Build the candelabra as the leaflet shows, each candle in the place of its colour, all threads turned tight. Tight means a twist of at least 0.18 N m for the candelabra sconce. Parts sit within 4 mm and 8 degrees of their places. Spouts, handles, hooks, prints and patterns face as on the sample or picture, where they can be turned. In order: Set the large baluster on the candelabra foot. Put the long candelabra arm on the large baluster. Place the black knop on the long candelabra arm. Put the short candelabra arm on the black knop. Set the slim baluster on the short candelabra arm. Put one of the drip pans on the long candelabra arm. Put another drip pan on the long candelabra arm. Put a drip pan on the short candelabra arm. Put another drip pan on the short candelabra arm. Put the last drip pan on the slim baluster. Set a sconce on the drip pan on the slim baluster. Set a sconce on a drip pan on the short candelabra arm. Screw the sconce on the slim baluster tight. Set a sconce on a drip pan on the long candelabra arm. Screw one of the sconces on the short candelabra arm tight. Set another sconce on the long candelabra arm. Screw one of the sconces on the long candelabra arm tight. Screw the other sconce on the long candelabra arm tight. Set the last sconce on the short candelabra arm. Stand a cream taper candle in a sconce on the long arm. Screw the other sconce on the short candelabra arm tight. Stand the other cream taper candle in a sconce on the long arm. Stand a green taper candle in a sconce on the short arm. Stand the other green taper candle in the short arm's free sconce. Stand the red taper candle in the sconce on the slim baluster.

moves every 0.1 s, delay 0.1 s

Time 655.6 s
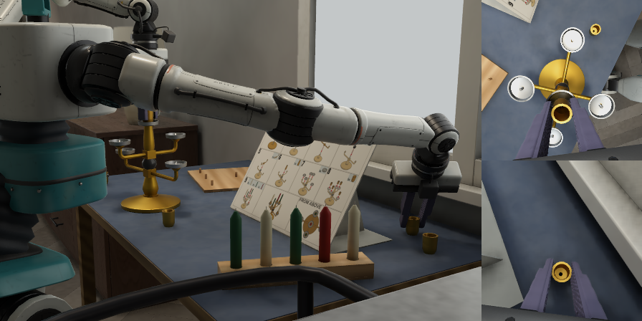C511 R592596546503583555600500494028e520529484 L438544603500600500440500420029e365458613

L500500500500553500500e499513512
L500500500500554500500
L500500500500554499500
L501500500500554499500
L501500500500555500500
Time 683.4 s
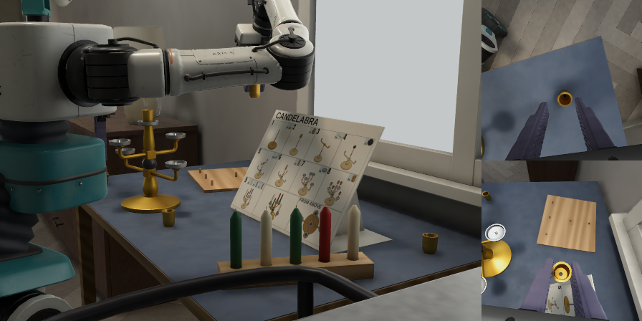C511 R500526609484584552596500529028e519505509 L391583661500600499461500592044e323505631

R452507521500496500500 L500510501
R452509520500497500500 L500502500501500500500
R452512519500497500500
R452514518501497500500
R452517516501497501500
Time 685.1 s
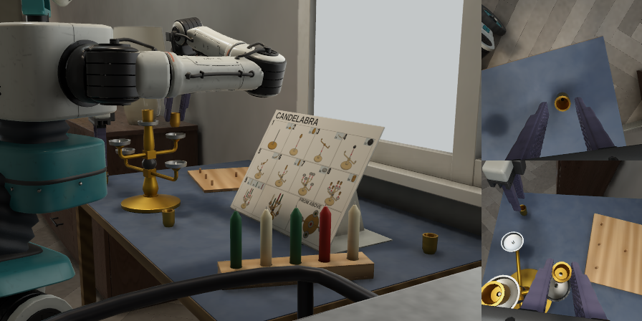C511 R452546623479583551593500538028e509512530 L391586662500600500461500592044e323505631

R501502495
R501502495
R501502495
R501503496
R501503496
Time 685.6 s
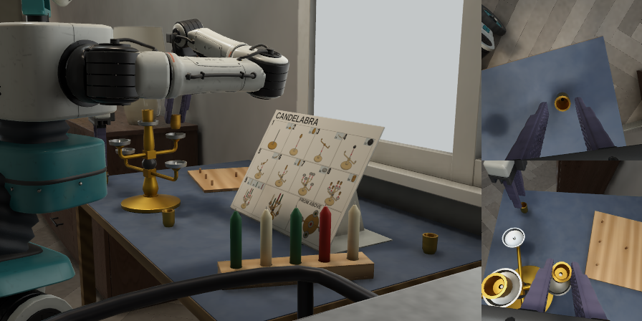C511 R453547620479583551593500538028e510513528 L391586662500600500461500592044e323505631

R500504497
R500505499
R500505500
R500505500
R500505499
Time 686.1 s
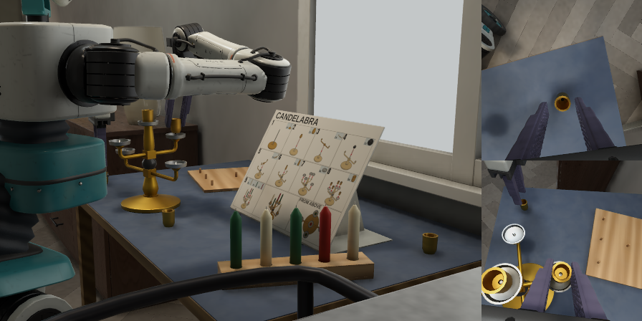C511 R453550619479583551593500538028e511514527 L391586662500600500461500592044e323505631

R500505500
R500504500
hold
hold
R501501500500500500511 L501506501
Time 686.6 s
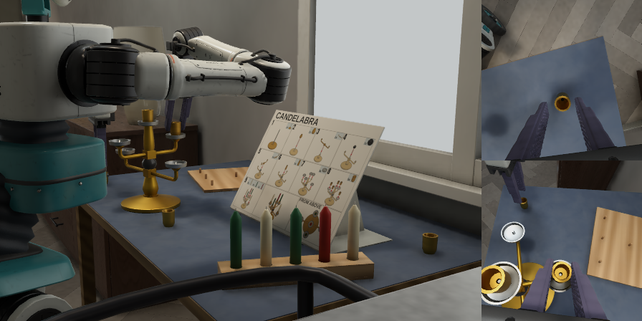C511 R453552619479583551593500538028e511515527 L391586662500600500461500592044e323505631

R501501500499500499500 L502512501
R501502499492500497500 L502518501
R501503498486500494500 L501520501
R501504498483500493500 L500518501500500499500
R501502498483500493500 L500514500500500499460
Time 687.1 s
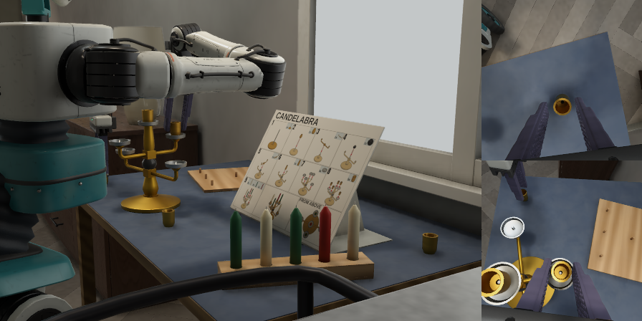C511 R453553619484591538592500538039e505509535 L392594662500600500461500592044e325509632

R501501497483500493500 L500509500500500500460
R501501497482500492500 L500506500500500500460
R501501498482500492500 L500502500500500500470
R501501498484497493500
R501500499491484495500
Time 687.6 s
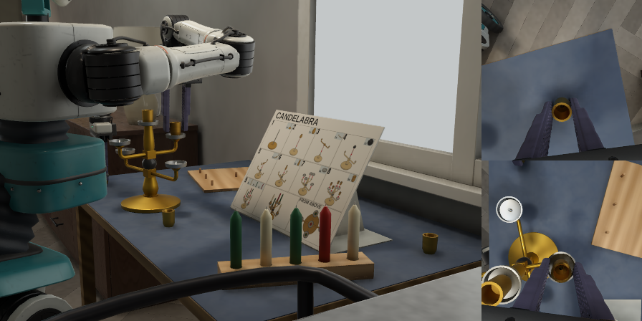C511 R454554617497600505592500539039e488501550 L392597662500600500461500592029e326509632

R500500500498469498500
R501500500500456500500
R501500500500449500500
R500500501501446500500
R499500501501446500500
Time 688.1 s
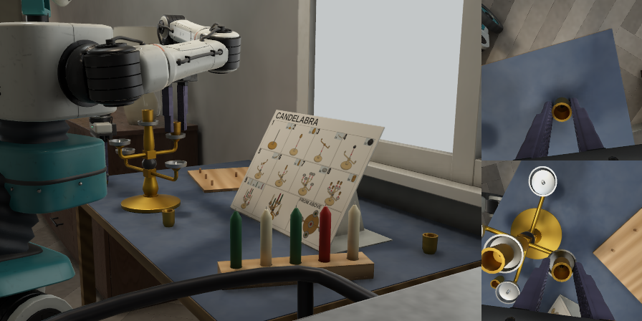C511 R454554617500600500542500591039e487501551 L392597662500600500461500592029e326510632

R500501501500446500500
R500501500500445500500
R500500500500445500500
R500500500500446499500
R500500500500446499500
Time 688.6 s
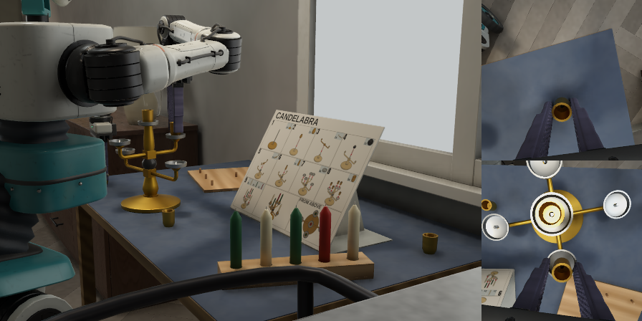C511 R454554617500600500443500582039e487501551 L392597662500600500461500592029e326510632

R500500501500446500500
R500500501500446500500
R500501500500447500500
R500500500500452500500
R500500500500461500461
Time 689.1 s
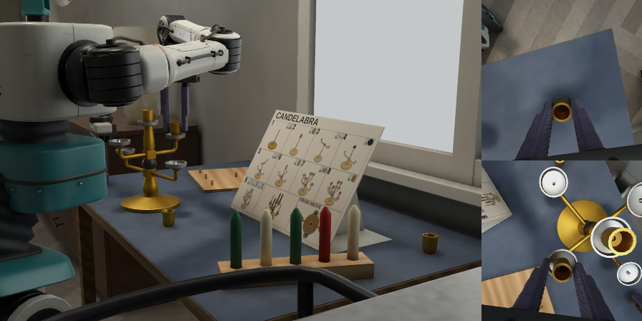C511 R454554617499600500400499495039e487501551 L392597662500600500461500592029e326510632

R500500500500476499500
R500500500500489499500
R500500501500496500500
hold
hold
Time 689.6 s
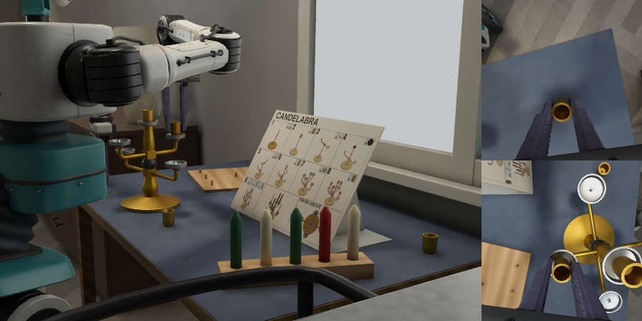C511 R454554617500600500407500463028e487501551 L392597662500600500461500592029e326510632

hold
hold
R500501501500515500500
R500501501500531500500
R500501501500542500500
R501501501500550500500
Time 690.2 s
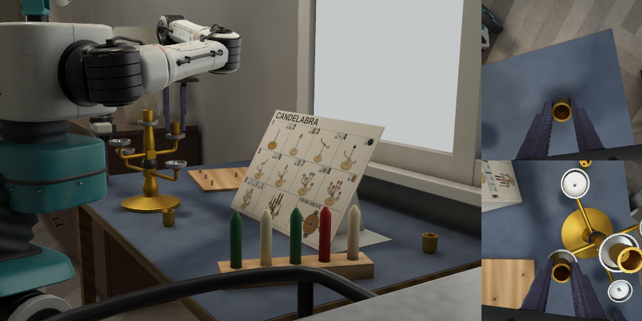C511 R454554617500600500400500503028e486501551 L392597662500600500461500592029e326510632

R501501501500554501500
R501501501500555501500
R501501501500555500500
R501501501500554500500
R501501501500554500500
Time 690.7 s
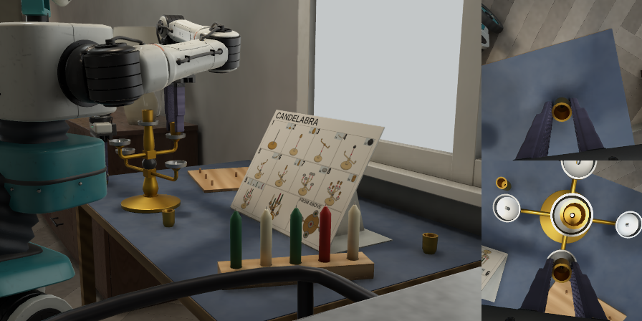C511 R454554617500600500451500587028e486500551 L392597662500600500461500592029e326510632

R501501501500555500500
R501501501500555500500
R501501500500554500500e500503501
R501501500500554500500
R501501500500555500500
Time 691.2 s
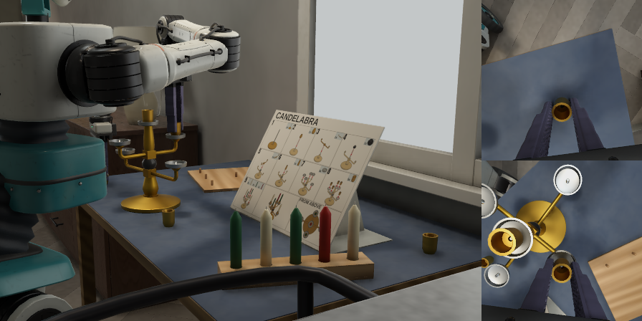C511 R454554617500600500551500586028e486501551 L392597662500600500461500592029e326510632

R501501500500555500500
R501501500500554500500
R501501500500554500500
R501501500500555500500
R501501500500555500500
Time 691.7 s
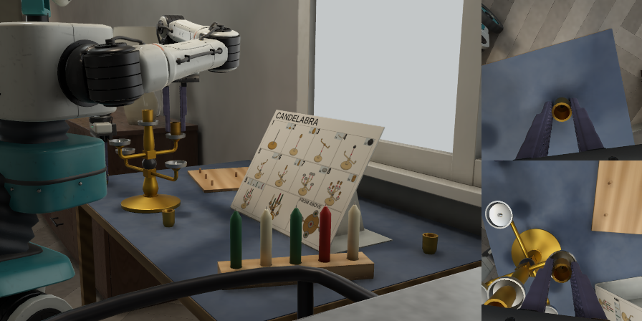C511 R454554617500600500600500499028e486500551 L392597662500600500461500592029e326510632

R500501500501554500500
R500501500501554500500
R500501500500555501500
R500501500500555501500
R500501500500554501500
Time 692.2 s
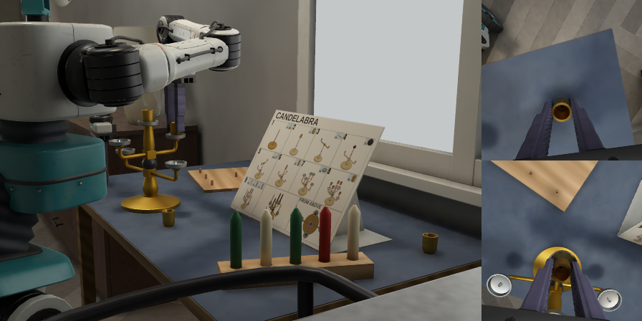C511 R454554617500600500549500413028e487499551 L392597662500600500461500592029e326510632

R500501500500554500500
R500501500500554500500
R500501500500554500500
R500501501500553500500
R500501501500546501500
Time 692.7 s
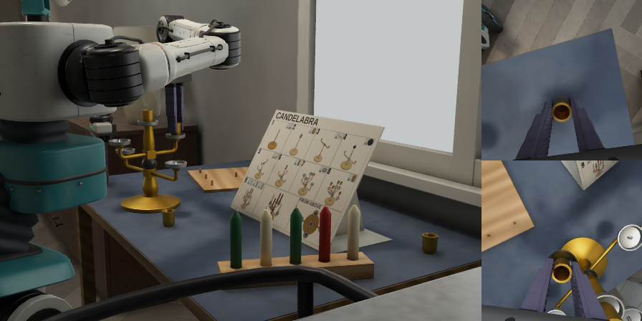C511 R454554617500600500451500413028e487498550 L392597662500600500461500592029e326510632

R500501501500536501511
R500500501500522500500
hold
R500500501500489500500
R500500500500472500500
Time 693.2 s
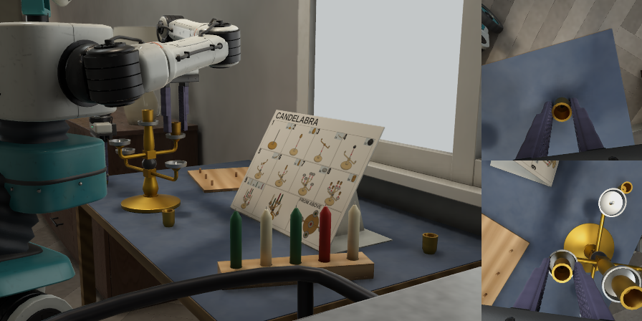C511 R454554617500600500429500430039e487498550 L392597662500600500461500592029e326510632

R500501500500458500500
R500501500500450500500
R500500500500447500500
R500500500500445500500
R500500501500445500500
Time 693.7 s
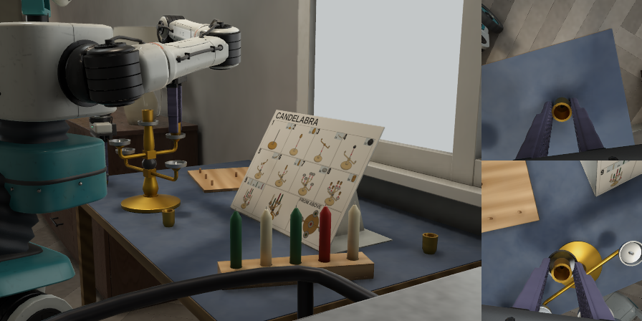C511 R454554617500600500513500401039e487499550 L392597662500600500461500592029e326510632

R500500501500446500500
R500500500500446499500
R500501500501446500500
R500501501500445500500
R501500501500445500500
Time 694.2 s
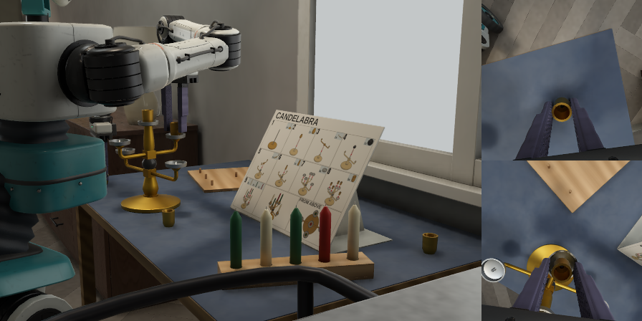C511 R454554617500600500592500462039e487500551 L392597662500600500461500592029e326510632

R500500500500446500500
R500500500500446500500
R500500500500446500500
R500500500500446500500
R500501500500445500500
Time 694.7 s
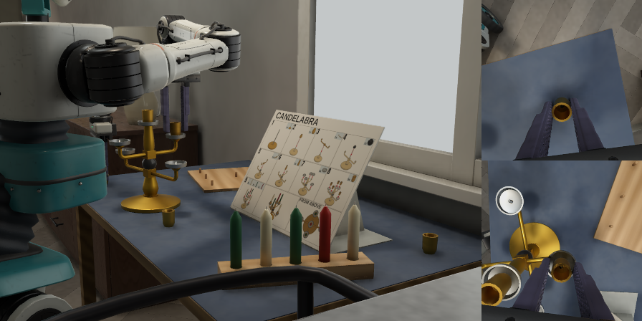C511 R454554617500600500580500560039e487500551 L392597662500600500461500592029e326510632

R500501500500445500500
R500500500500446500500
R500500501500446500500
R500500501500446500500
R500500500500446500500
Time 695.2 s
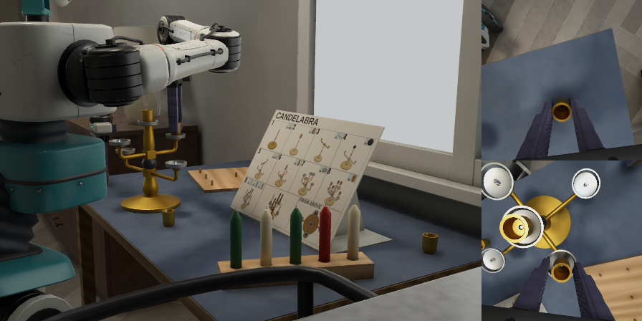C511 R454554617500600500488500599039e487501551 L392597662500600500461500592029e326510632

R500500500500446499500
R500500500501445499500
R500500501500445500500
R501501501500446500500
R500501500500446500500
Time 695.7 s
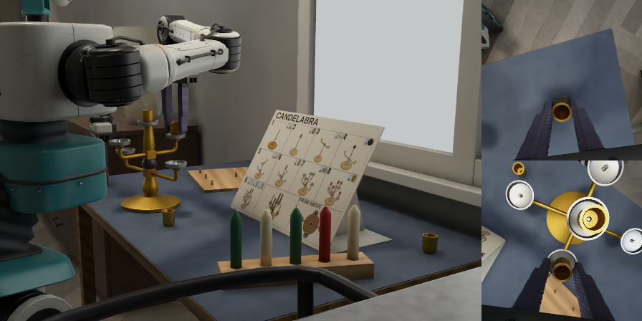C511 R454554617500600500408500540039e487501551 L392597662500600500461500592029e326509632

R500500500500447500500
R500500500500454500500
R500500500500464499461
R500500500500477499500
R499500501500489500500
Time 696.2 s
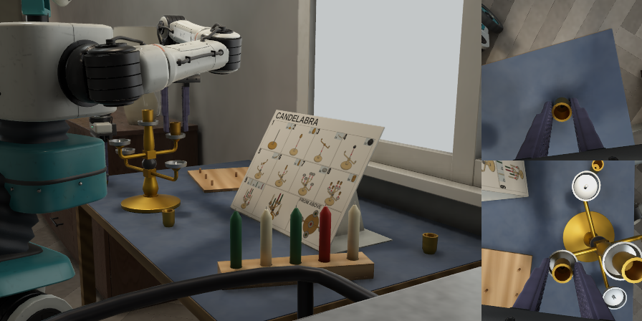C511 R454554617500600500406500465039e487501551 L392597662500600500461500592029e326510632

hold
R500500500
hold
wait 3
R501500500500514500500
R501500500500530500500
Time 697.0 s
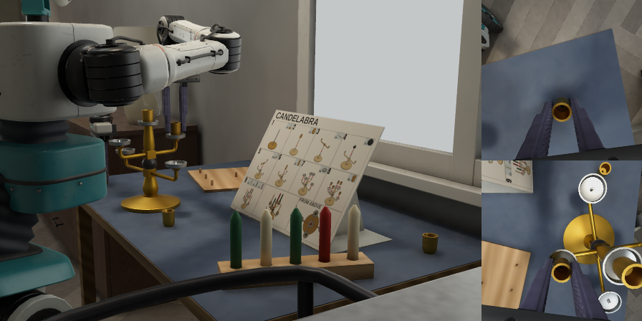C511 R454554617500600500406500465029e487501551 L392597662500600500461500592029e326510632

R501500500500543500500
R500500500500551500500
R500500500500554500500
R500500500500554501500e500503501
R500500500500554501500
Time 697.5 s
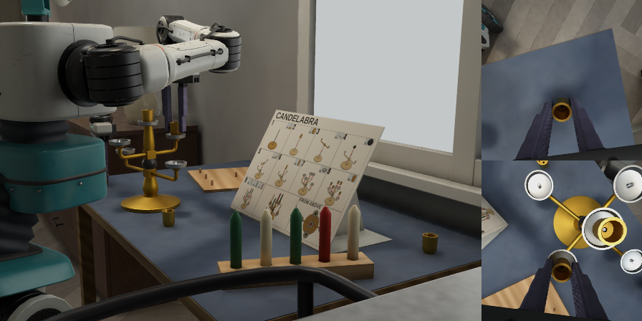C511 R454554617500600500414500551029e487501551 L392597662500600500461500592029e326510632

R500500500500554501500
R500500500500555501500
R500500500500555501500
R500500501500554500500
R500500501500554500500
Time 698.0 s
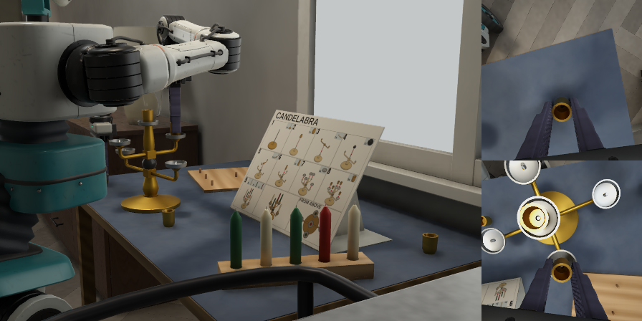C511 R454554617500600500501500600029e486501551 L392597662500600500461500592029e326510632

R500500501500555500500
R500500501500555500500
R500500501501554500500
R500500501501554500500
R500500501500555500500
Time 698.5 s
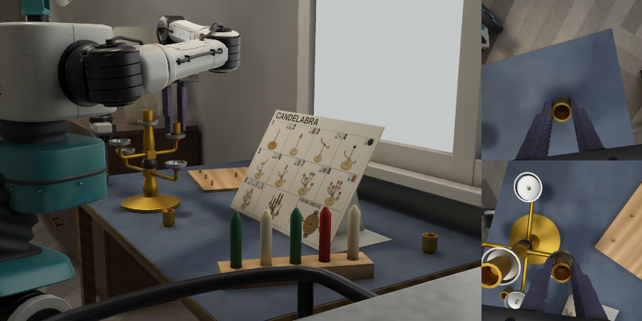C511 R454554617500600500587500550029e487500551 L392597662500600500461500592029e326510632

R500500501500555500500
R500500501500554500500
R501500501500554500500
R501500501500554500500
R501500501500555500500
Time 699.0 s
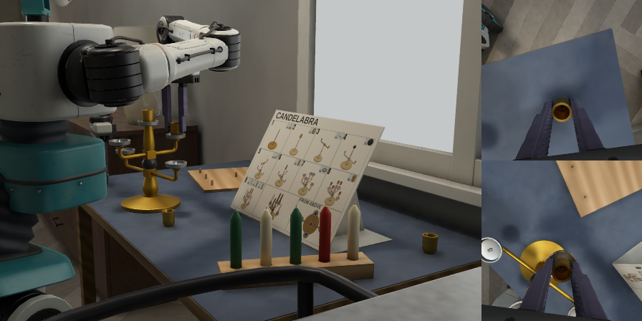C511 R454554617500600500587500450029e486499551 L392597662500600500461500592029e326510632

R501500501500555500500e501504499
R501500501500555500500
R501500501500555500500
R501500501501554500500
R501500501501554500500
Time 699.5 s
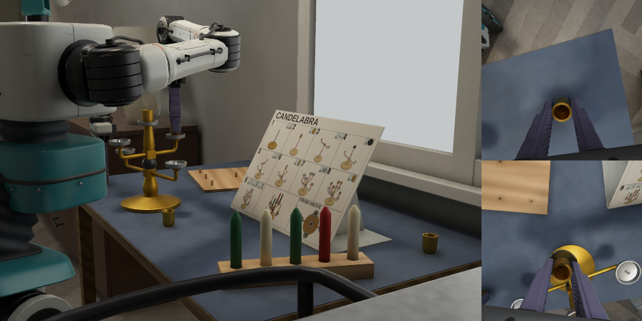C511 R454554617500600500501500400029e487500551 L392597662500600500461500592029e326509632

R501500501500553500500
R501500500500546500500
R501500500500536500510
R501500500500523500500
hold
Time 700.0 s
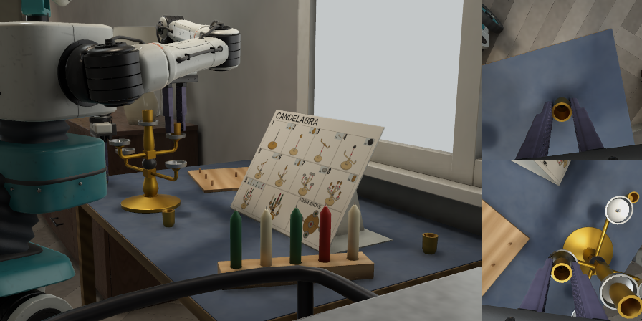C511 R454554617500600500426500432029e487499551 L392597662500600500461500592029e326509632

R501500500500489500500
R501500500500471500500
R499501500500458500500
R499501501500450500500
R500500501500446500500
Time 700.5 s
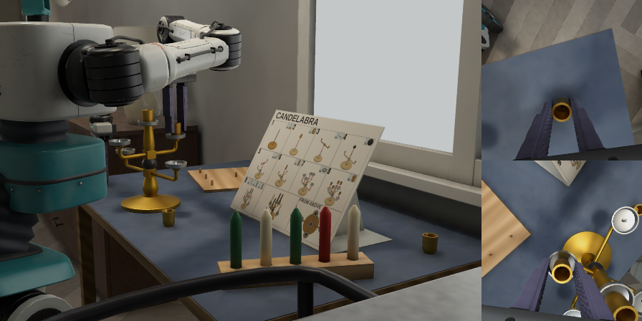C511 R454554617500600500463500407039e487500551 L392597662500600500461500592029e326509632

R500500500500445500500
R500501500500446500500
R500501500500446500500
R500500500500445500500
R500500500500445500500
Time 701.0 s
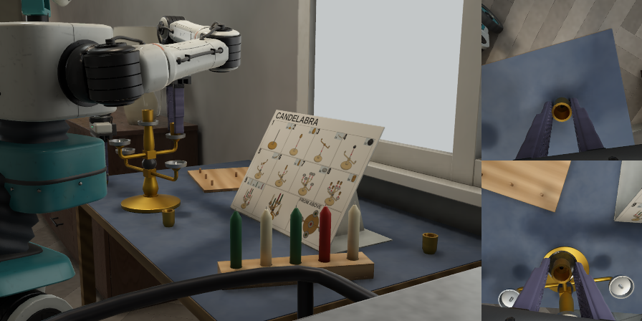C511 R454554617500600500561500421039e487500551 L392597662500600500461500592029e326509632

R500500501500446500500
R500500501500446500500
R500500500501446500500
R500500500501446500500
R500500500500445499500
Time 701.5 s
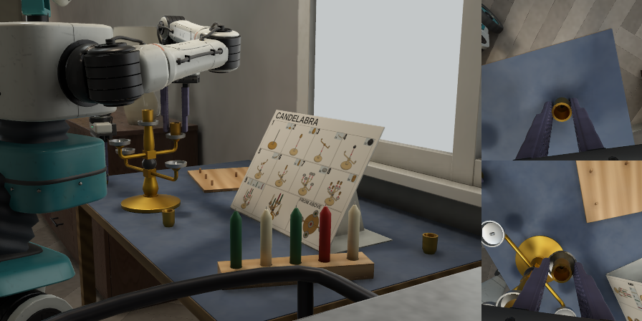C511 R454554617499600500599501513039e487501551 L392597662500600500461500592029e326509632

R500500500500445499500
R500500501500446500500
R500501501500446500500
R500501500500446500500
R500500500500446500500
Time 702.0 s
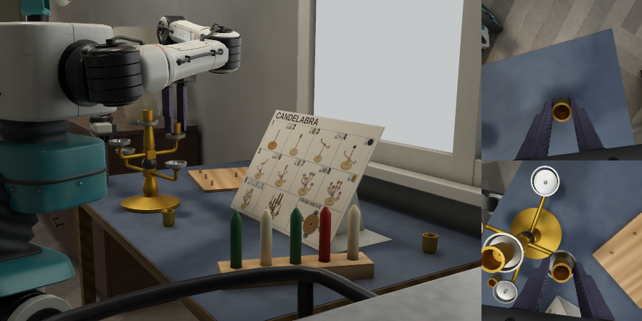C511 R454554617500600500539500592039e487501551 L392597662500600500461500592029e326509632

R500500500500445500500
R500500500500445500500
R500500500500446499500
R500500501500446499500
R500500501500446500500
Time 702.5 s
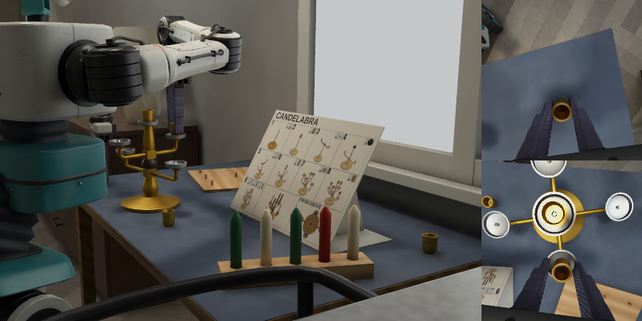C511 R454554617500600500440500580039e487501551 L392597662500600500461500592029e326509632

R500500500500446500500
R500500500500445500500
R500500500500447500500
R500501500500454499500
R500501500500464499461
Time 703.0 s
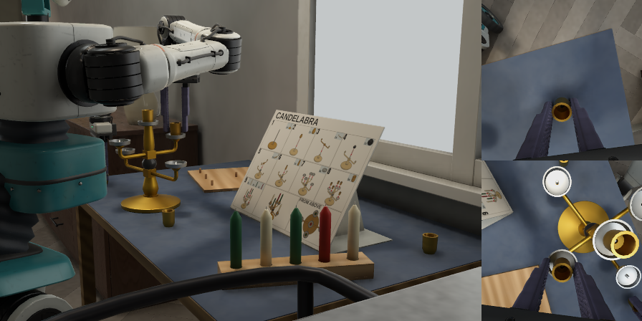C511 R454554617499600500400499491039e487501551 L392597662500600500461500592029e326509632

R500500501500478500500
R500500501500489500500
hold
hold
hold
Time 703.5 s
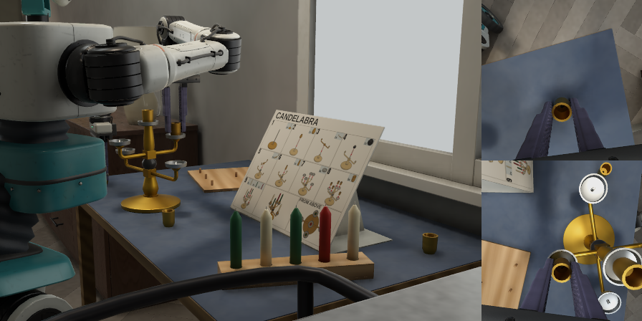C511 R454554617500600500408500462028e487501551 L392597662500600500461500592029e326509632

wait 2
R501500500500515500500
R501500500500531500500
R501500500500543500500
R500500500500550500500
R500500500500553500500
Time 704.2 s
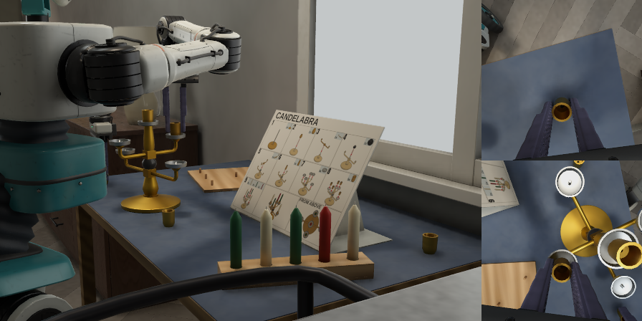C511 R454554617500600500401500512028e487501551 L392597662500600500461500592029e326509632

R500500500500554501500
R500500500500555501500
R500500500500555501500e500502501
R500500500500554500500
R500500500500554500500
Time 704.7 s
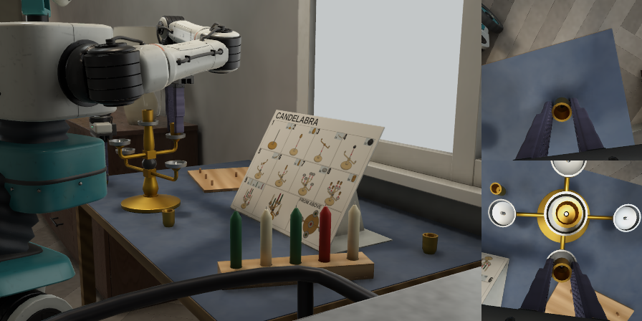C511 R454554617500600500460500592028e487501551 L392597662500600500461500592029e326510632

R500500500500555501500
R500500501500555501500
R500500501500554500500
R500500501500554500500
R500500501500554500500
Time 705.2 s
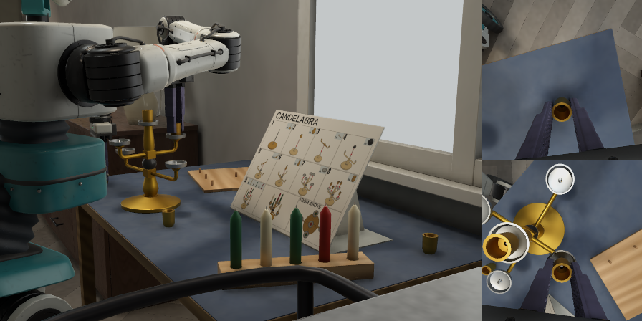C511 R454554617500600500559500581028e487501551 L392597662500600500461500592029e326510632

R500500501500555500500
R500500501500555500500
R500500501500554500500
R500500501500554500500
R500500501500555500500e500504500
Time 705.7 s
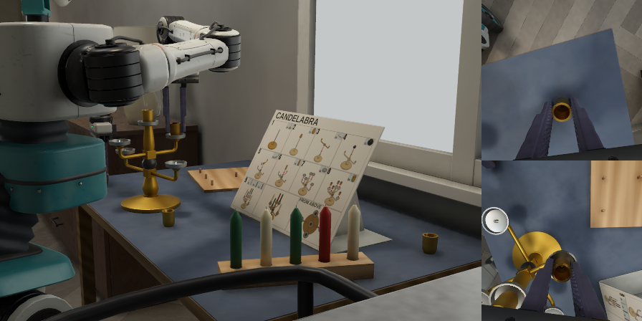C511 R454554617500600500600500490028e487500551 L392597662500600500461500592029e326510632

R501500501500555500500
R501500501500554500500
R501500501500554501500
R501500501500555500500
R501500501500555500500
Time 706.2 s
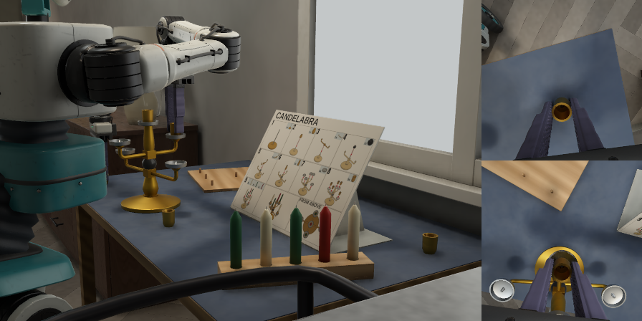C511 R454554617500600500542500409028e487501551 L392597662500600500461500592029e326509632

R501500501500555500500
R501500501500555500500
R501500501500553500500
R501500500500546500500
R501500500500536500511
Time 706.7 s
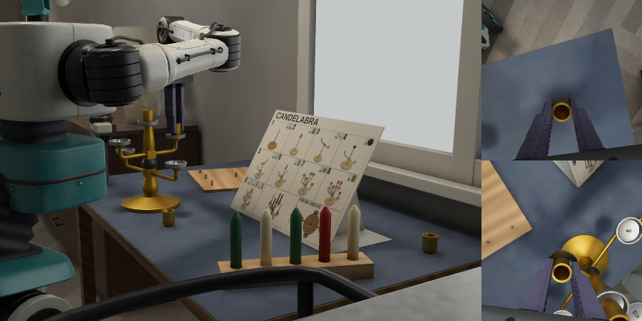C511 R454554617500600500444500417028e487500551 L392597662500600500461500592029e326509632

R501500500500523500500
R501500500500508500500
R501500500500486500500
R501500500500466500500
R499500501500453500500
